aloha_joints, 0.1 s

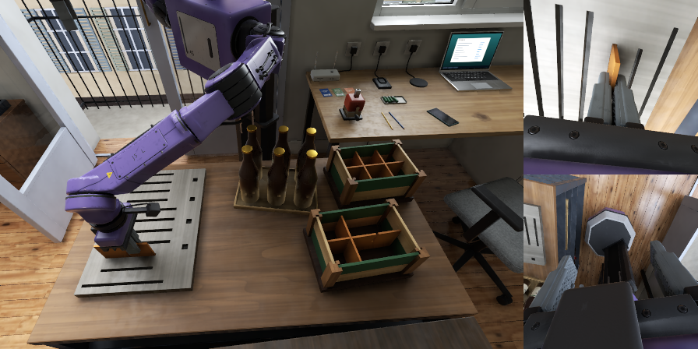R joints 156 53 56 108 -5 -125 111, 401 -240 412, 0 0 -100, -35 -94 0, 94. L joints 101 35 52 61 -43 -80 -2, 628 322 76, 0 1 -100, 68 74 1, 7. Torso joints 835. Base. Camera 611 753 669, -48 -46 -75, -70 72 0
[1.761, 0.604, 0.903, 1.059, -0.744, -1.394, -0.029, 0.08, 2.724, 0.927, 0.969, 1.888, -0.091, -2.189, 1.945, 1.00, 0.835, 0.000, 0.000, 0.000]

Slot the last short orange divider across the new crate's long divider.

[1.760, 0.603, 0.903, 1.058, -0.743, -1.395, -0.030, 0.00, 2.724, 0.927, 0.970, 1.888, -0.091, -2.189, 1.945, 1.00, 0.835, 0.000, 0.000, 0.000]
